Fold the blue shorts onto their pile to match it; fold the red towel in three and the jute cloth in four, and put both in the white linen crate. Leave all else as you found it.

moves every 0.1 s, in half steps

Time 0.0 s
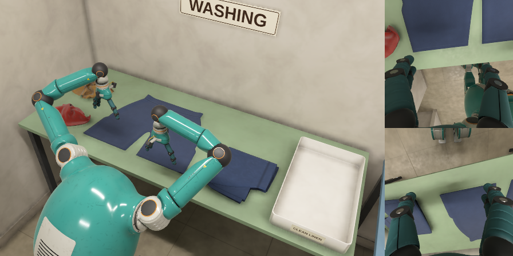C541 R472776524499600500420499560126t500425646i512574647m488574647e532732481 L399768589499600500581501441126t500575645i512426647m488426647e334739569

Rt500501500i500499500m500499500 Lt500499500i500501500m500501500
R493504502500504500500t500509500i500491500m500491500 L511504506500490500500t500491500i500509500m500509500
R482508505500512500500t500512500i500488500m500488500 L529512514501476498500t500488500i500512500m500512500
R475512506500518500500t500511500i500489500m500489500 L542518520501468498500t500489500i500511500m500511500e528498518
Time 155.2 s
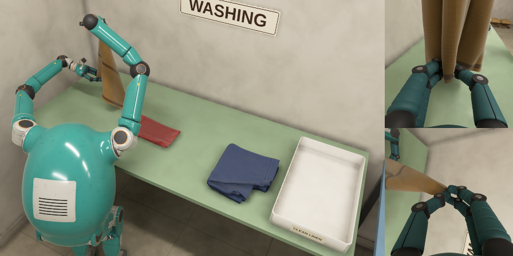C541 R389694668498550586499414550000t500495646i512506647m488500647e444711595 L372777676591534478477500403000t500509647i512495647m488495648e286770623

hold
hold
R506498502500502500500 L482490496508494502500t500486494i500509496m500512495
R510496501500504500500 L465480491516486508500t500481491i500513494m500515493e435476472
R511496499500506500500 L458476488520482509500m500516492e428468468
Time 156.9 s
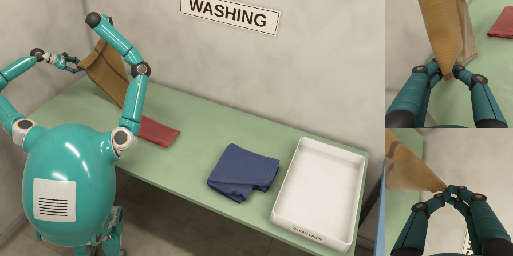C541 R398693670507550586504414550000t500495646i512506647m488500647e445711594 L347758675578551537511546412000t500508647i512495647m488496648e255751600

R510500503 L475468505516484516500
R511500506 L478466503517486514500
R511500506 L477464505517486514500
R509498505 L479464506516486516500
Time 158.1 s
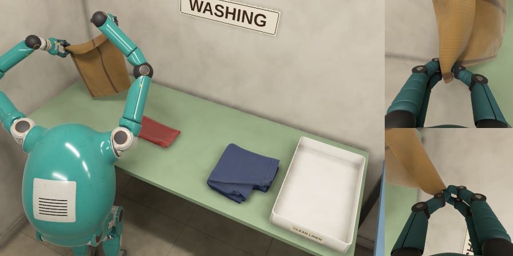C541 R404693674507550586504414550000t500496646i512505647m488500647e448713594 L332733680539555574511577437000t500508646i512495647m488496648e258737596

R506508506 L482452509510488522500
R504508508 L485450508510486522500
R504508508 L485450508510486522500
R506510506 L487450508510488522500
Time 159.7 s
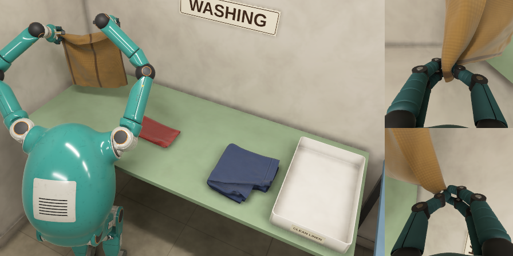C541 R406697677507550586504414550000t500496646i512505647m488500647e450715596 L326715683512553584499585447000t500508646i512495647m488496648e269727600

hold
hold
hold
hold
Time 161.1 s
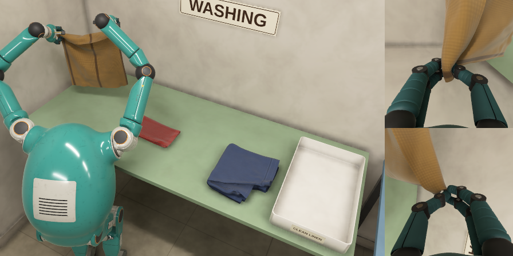C541 R406697677507550586504414550000t500496646i512505647m488500647e450715596 L326715683512553584499585447000t500508646i512495647m488496648e269727600

hold
hold
hold
hold
hold
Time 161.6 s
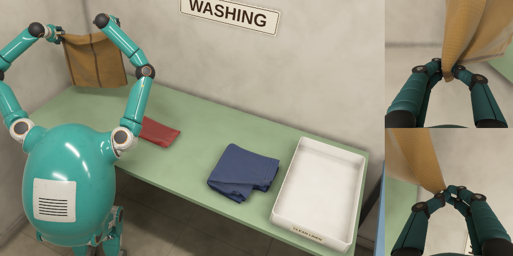C541 R406697677507550586504414550000t500496646i512505647m488500647e450715596 L326715683512553584499585447000t500508646i512495647m488496648e269727600

hold
hold
hold
R501520511 L500514513499500502500
R501542523 L499526523499498504500
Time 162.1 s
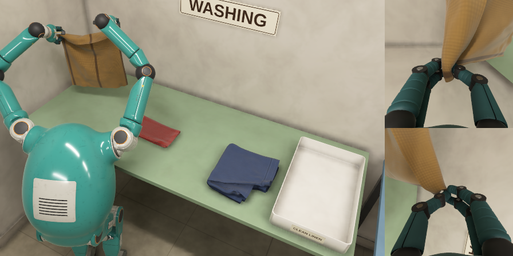C541 R405697677507550586504414550000t500496646i512505647m488500647e451716596 L326715683512553584499585447000t500508646i512495647m488496648e269727600

R501550528498500499500 L499532527501498504500
R501546523496500501500 L501532523501498503500
R501544517e512516508 L498532518501498503500
R499542515e513514504 L498530514501498504500
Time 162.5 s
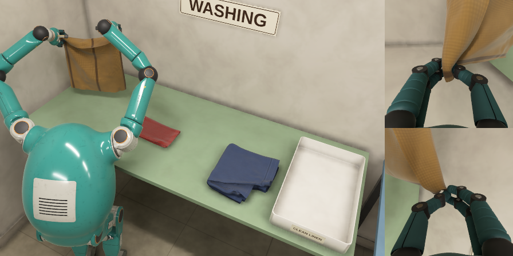C541 R406709682507552585504415552000t500496645i512505647m488500647e453721599 L326723689509553584497585447000t500508646i512495647m488496648e269730602

R501540511497500501500 L499530510501498504500e496504499
R500540506 L500530506501498504500
R500536500497500501500 L500530500499498502500
R501534498496500499500 L501534498
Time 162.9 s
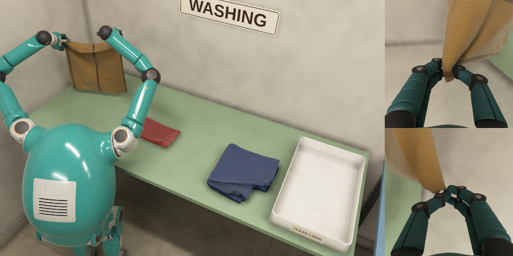C541 R406717684507553584505415553000t500496645i512505647m488500647e456724600 L326730690506553584496585447000t500508646i512495647m488496648e268731602

R499530497 L499532497497500501500
R499530496497500501500 L497532495496500501500
R500530494497500501500 L498532493
R501530492496500501500 L501530492496500499500
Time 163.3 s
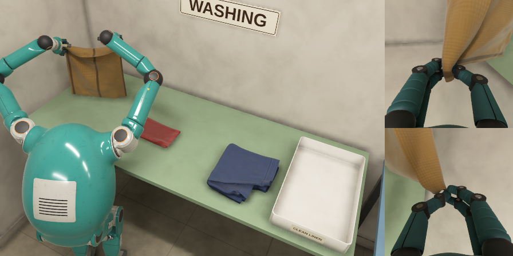C541 R405724683507555583505416555000t500496645i512505647m488500647e459727601 L326737689506555583496584445000t500508646i512495647m488496648e266734601

R499532489494500500500 L499530489494500500500
R498530487494500500500 L498532487493500502500
R499530477491500501500 L497530478491500501500
R498532468489500501500 L498530468489500501500
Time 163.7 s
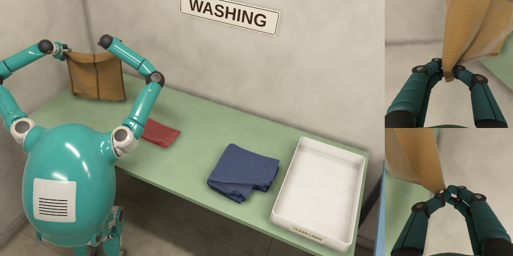C541 R405730680506558581505419558000t500496645i512505647m488500647e461729601 L325743687506558581495581442000t500508646i512495647m488496648e264735601

R498532461487500500500 L498530461489500501500
R497532459485500501500e513500494 L496534461487500502500
R497534459482500503500e510500495 L496536461480500502500
R495538458479500501500e505500497 L497538459477500501500
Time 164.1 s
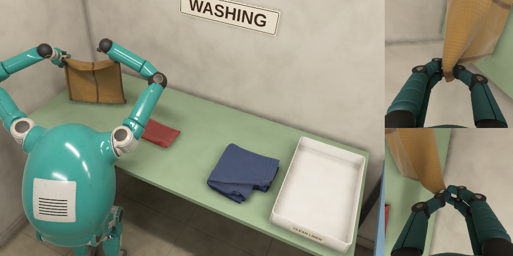C541 R405738671505567574506426567000t500496645i512505647m488500647e464730601 L325751677505567574495574433000t500508646i512495647m488496648e261736598

R497542457475500500500 L497540457476502503500
R496542454474500502500 L495544456476500503500
R497544453476500503500 L495544456476500503500
R497546453476500503500 L497544457476500503500
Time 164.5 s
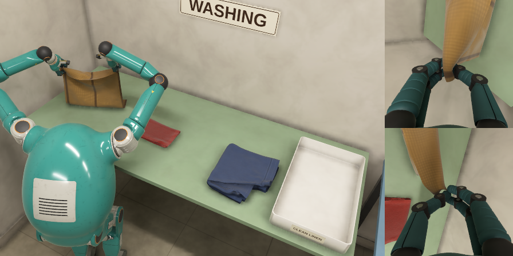C541 R404748660505579561506439579000t500496645i512505647m488500647e465731601 L324761667504579561494561421000t500508646i512495647m488496648e259737597

R496544454474500502500 L497544457474500502500
R495542456474500502500 L495544456474500502500e496500494
R497542459474500502500e506496494 L495542458474500502500
R497542459472500501500e508490490 L497540459472500501500
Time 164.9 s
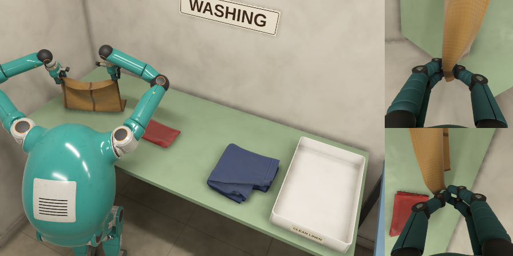C541 R403757651503588546507453588000t500496645i512505647m488500647e466733601 L323770659503588547493547412000t500508646i512495647m488496648e258738596

R497540459472500503500 L499540460472500503500
R497542459472500503500 L498542461472500503500
R498542461472500503500 L496542461472500503500
R498542461472500501500 L496540461472500501500
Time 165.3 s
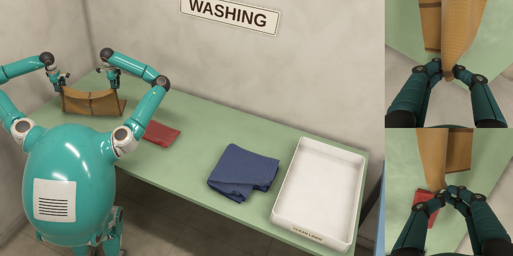C541 R402767641501597525507475597000t500496645i512505647m488500647e467735601 L323780648501597525493525403000t500508646i512495647m488496648e259739598

R496542461472500501500 L496540461472500501500
R497538465472500501500 L497538465474500502500
R499524479483500501500 L499524479482500503500
hold
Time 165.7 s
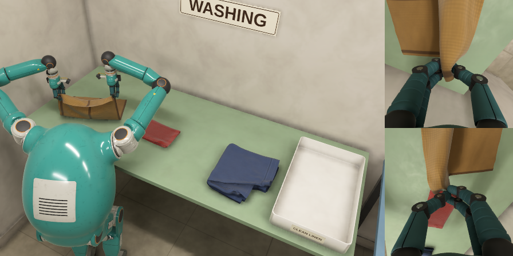C541 R402775633501600507507493599000t500496645i512505647m488500647e468739603 L322788641500600507492507401000t500508646i512495647m488496648e259741599

hold
hold
hold
hold
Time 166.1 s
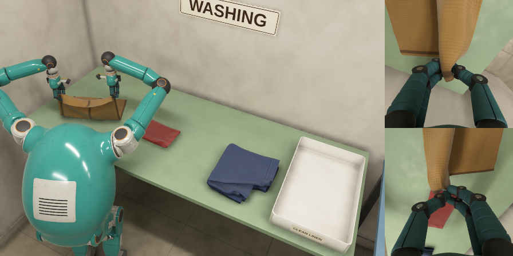C541 R402775633501600507507493599000t500496645i512505647m488500647e468739603 L322788640500600507492507401000t500508646i512495647m488496648e259741599

L500500500
hold
hold
hold
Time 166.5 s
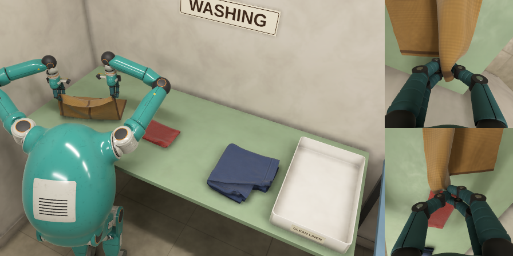C541 R402775633501600507507493599000t500496645i512505647m488500647e468739603 L322788641500600507492507401000t500508646i512495647m488496648e259741599

hold
hold
hold
hold
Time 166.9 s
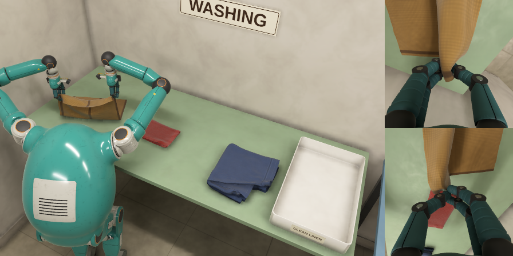C541 R402775633501600507507493599000t500496645i512505647m488500647e468739603 L322788641500600507492507401000t500508646i512495647m488496648e259741599

hold
hold
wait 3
R501512517497500501500 L496510511494500500500
R499522535496500501500 L493520521487500500500
